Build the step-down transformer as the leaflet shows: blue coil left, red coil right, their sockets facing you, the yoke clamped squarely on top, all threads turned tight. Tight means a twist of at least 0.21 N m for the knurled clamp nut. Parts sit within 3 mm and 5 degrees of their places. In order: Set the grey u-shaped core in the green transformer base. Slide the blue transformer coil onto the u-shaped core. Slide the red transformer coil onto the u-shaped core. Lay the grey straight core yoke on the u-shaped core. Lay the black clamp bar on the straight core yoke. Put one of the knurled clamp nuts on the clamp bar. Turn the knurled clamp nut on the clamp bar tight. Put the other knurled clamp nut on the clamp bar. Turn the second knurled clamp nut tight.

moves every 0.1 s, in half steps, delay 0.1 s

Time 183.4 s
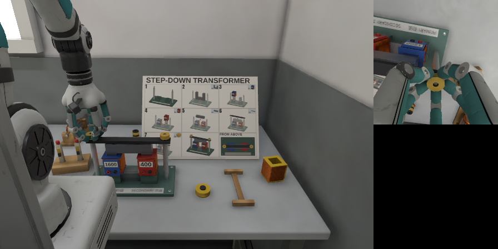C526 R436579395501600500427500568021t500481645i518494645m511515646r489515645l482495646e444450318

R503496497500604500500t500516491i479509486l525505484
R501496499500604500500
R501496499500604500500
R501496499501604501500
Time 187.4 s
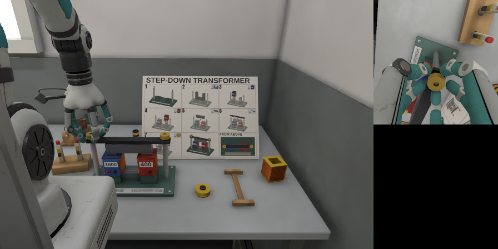C526 R436579395501600500547500588034t500475647i523492646m515520646r485520646l476492646e444450318

R501498499500398500500
R501498499500398500500
R503498500500398500500
R503498500500398500500
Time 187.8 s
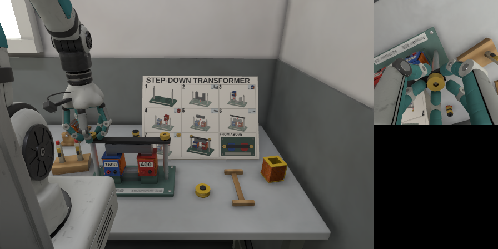C526 R436579395500600500471500596034t500475647i523492646m515520646r485520646l476492646e444449318

R501500499500398500500
R501500499500398500500
R501498499500398500500
R501498499500398500500
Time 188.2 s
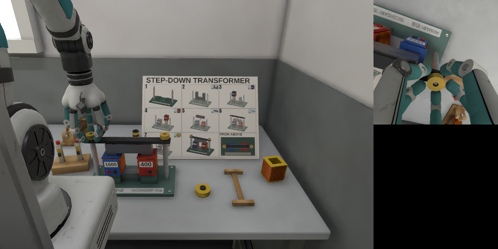C526 R436579395500600500413500548034t500475647i523492646m515520646r485520646l476492646e444450318

R501498499500398500500
R503498497500398500500
R503498497500398500500
R501500499500404500500
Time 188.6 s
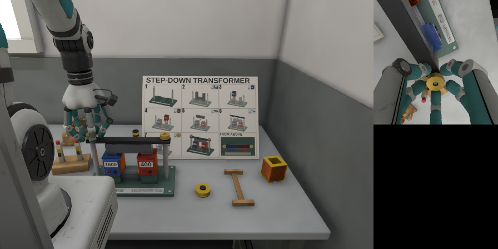C526 R436578395499600500404499474034t500475647i523492646m515520646r485520646l476492646e444450318

R501500499500440500500
hold
hold
hold
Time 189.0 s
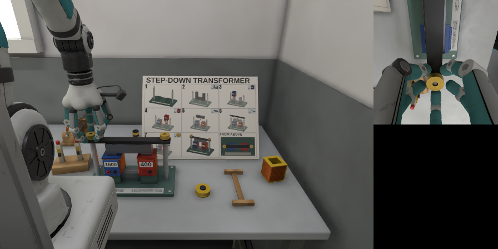C526 R436579395499600500419499441034t500475647i523492646m515520646r485520646l476492646e444450318

Rt500504500i498501500m498497500r502497500l503501500
Rt500505500i496501500m497496500r503496500l504501500
R501498499500502500500t500505500l504501500
R501498499500504500500t500503500i496501500m498497500r502497500l504501500
R501500499500506500500t500504498i496501498m497496498r503496498l505502498
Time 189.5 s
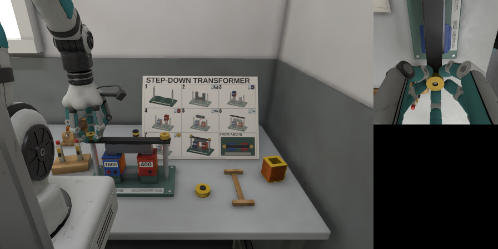C526 R436579395500600500418499442026t500479647i520493646m512517647r488517647l479493647e444450318

R501500499500514500500t500508495i490503495m494491494r507490494l511504494
R501500499500546500500t500510494i488504493m492489492r508488492l513504492
R501498499501578501500
R503498497503594500500t500511494i487505492m491489492r508487491l514504492
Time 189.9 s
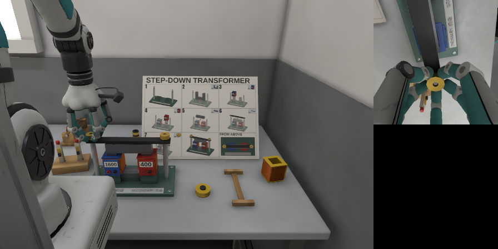C526 R436579395500600500410499457023t500480646i518494645m511515645r489516646l481494646e444450319

R503498497500598500500t500515492i482506489m488485489r510483488l519506489
R501496499500598500500t500517490i479507487m486482486r512480485l522507486
R501496499500598500500t500518489i478507485m486480484r514478483l524507483
R501496499500598500500r513479484l524507484
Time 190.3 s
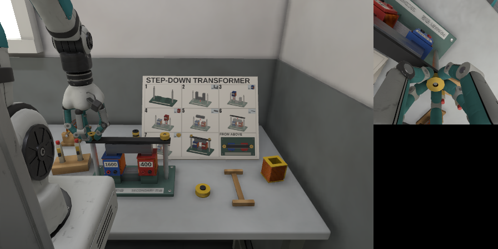C526 R436579395500600501407500536021t500481645i518495645m511515645r490516645l482494645e444450318

R503496497500598500500i478506486m486481485
R503496497501598501500t500518489i477506485m485480484r513478483l524508484
R503496497501598501500
R503496497500596500500
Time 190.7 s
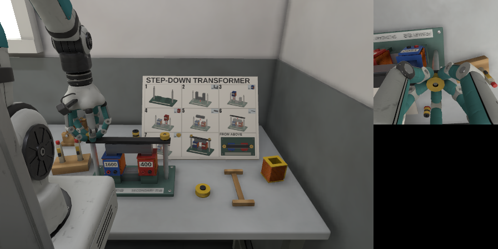C526 R436579395500600501455499590021t500481645i518495644m511515645r490516645l482494645e444450318

R503496497500596500500
R503496497500598500500
R503496497501598501500
R503496497501598501500
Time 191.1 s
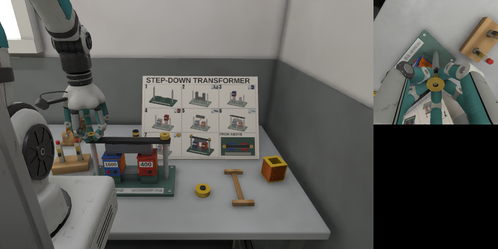C526 R436579395501600500527500596021t500481645i518495644m511515645r490516645l482494645e444450319

R503496497500598500500
R503496497500598500500
R503496497500596500500t500519488i476506484r513477482l525508483
R503496497501584501500t500517490i479506487m486483486r510479485l522507486
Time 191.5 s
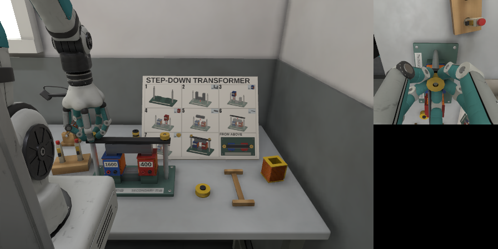C526 R436579395501600500585499553021t500481645i517494645m512514645r491516645l482495645e444450319

R503496497501570501500t500518489i478508485m483483484r510476484l524505484
R503494497500556500500t500517490i482511487m481486486r508477486l523500486
R501494499500544500500t500518489i481514485m479486485r508476484l525498484
R500494497500524500500t500519488i480515484m477486484r508475483l527497483
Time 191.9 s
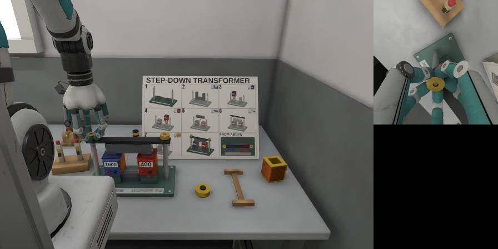C526 R436579395500600499600500507021t500481645i516490644m515511644r492517645l481499645e444450319

Ri480516485r508474483l527496483
R501494499500502500500m476487483l528495483
Ri480517484m475487483r508473482l528494482
R503494497500506500500t501519488i480517484m475487483l529494482
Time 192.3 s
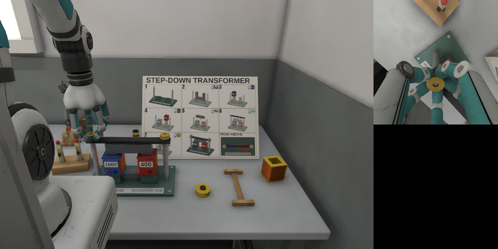C526 R436579395500600499600500501021t500481645i516490644m514511644r492516645l482498645e444450319

R503494497500520500500i480518484m475487483r508473482l529494482
R502494496500532500500t501520488m475487483
R502494496501524501500
Rt501520488i480518483m474487482l530493481
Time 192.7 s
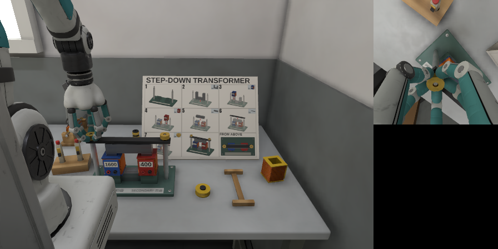C526 R436579395500600499599499489021t500481645i516491644m514512644r491516645l482497645e444450319

R500496497500504500500
Rt501520488i480519483m473488482l530493481
hold
R502496496500506500500t501519488i480518484m472489483r509473482l530492481
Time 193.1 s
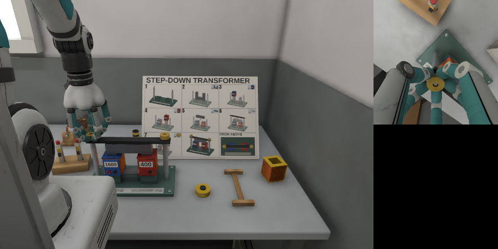C526 R436579395500600499599500485021t500481645i517493644m513512645r490515645l482496645e444450319

R502496496500520500500
R502496496500530500500
R502496496500522500500t501519488i480516484m476486482r510473481l525505483
R502496493500510500500t501518489i482515485m487479484r510472481l515523487
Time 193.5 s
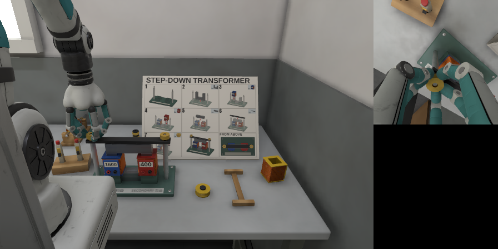C526 R436579396500600499596500473022t500482645i516494644m498519643r489516645l491482642e444450319

Rt501518489i481516484m497478488r509472481
Rm498478488l515521486
R504496496t500513493i483509489m495485491r510480487l513511490
Rt500504498i495505497m499494498r502492497l504505498
Rt500499500i501500500m499500500r500499500l500499500
Rr499500500l499500500
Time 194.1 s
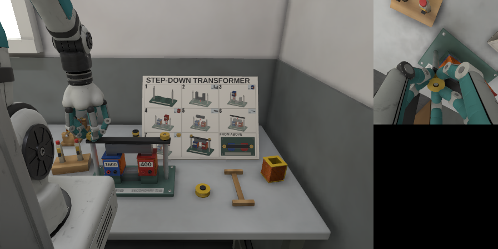C526 R436579395500600499596499471022t500483645i517493644m499520643r490517646l491484642e444450319

Rt500500499m500500499
Rt500500499i500501499m500501499r499500499l499501499
Rt500498499i502501499m501502499r499502499l498500499
Rt500496500i506500500m506504501r497504500l493501501
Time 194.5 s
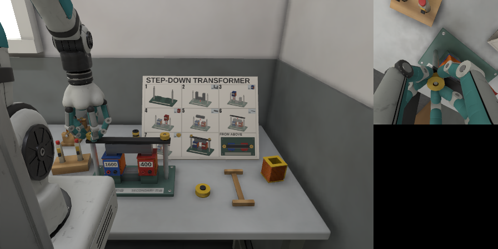C526 R436579395500600499595500470027t500479645i519492645m500522643r487518646l488483643e444450319

Rt500495501i508499501m509503502l491503503
Rt500495502m512501503r497503501l490506504
R501496499i503499501m510499502l492506502
R501488499l494505502
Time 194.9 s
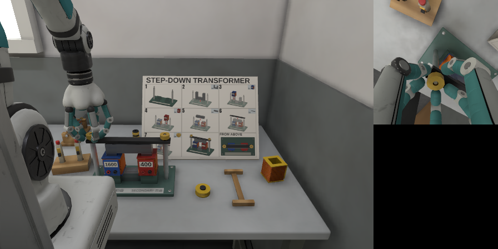C526 R436579395500600499595499470036t500474646i526491646m511524646r484521646l478487646e444450319

R501474499t500499500i500500501m504499501r499501500
R501458499506500500500t500499500
R501448499511500500500
R503448494521500502500
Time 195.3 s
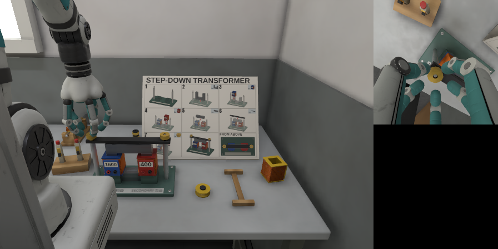C526 R436572395500600502595500470039t500472647i527491647m516523647r483522646l474491647e444449314

R502456493528500504500
R502466496527500503500
R501476499521500502500
hold
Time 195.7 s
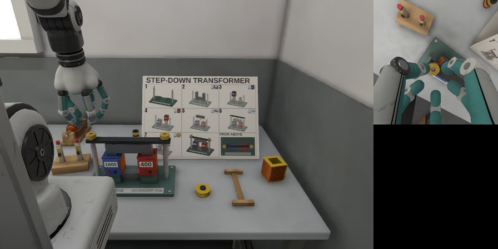C526 R436563395498598521595508471040t500472647i527491647m516523647r483522646l474491647e446449297

R501496499503500500500
hold
hold
R493494504503500503500t500498500i501500500m501501500r499501500l498500500
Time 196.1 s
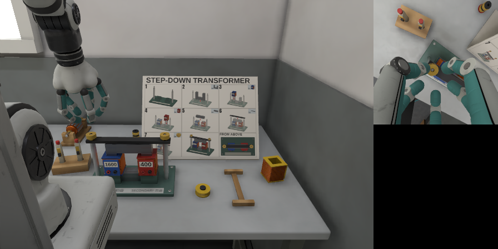C526 R436563395498597524595509471040t500472647i527491647m516523647r483522646l474491647e446449293

R481486512506500503500t500495500i505499500m503504500r497504500l495499500
R465476518507500505500t500492500i508498500m505507500r495507500l492498500
R454468523510500507500t500492500i508497500m505507500r495507500l492497500
R445464529514498509500m504505500
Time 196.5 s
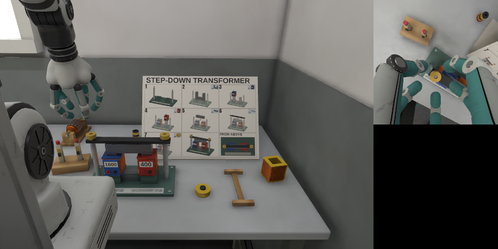C526 R430559398495596528595513472051t500466647i532490647m519527647r480527646l468490647e447449293

R439462531517498509500
R441462530514500509500
R449466525511500509500
R462474521510498507500
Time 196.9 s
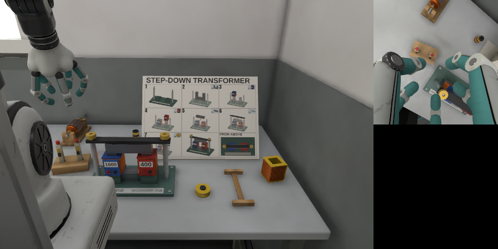C526 R418552404490593536594520474059t500462647i536488647m522531647r478530646l464488647e448449293

R475482515507498505500
R488490508
R499496501501500501500
hold
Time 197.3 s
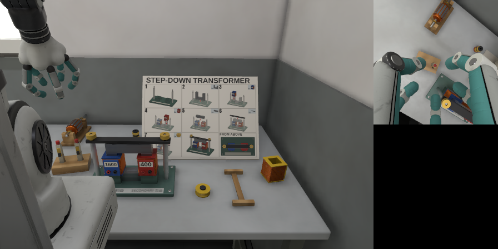C526 R411548408487590541594524476060t500462647i536488647m522531647r478530646l464488647e449449294

hold
hold
hold
hold
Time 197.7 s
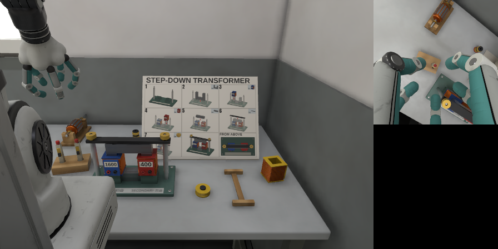C526 R412548408487590541594525476060t500462647i536488647m522531647r478530646l464488647e449449294

hold
hold
hold
hold
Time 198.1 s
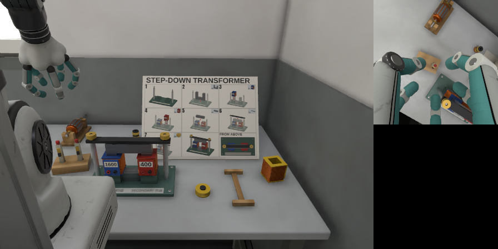C526 R412548408487590541594525476060t500462647i536488647m522531647r478530646l464488647e449449294

done
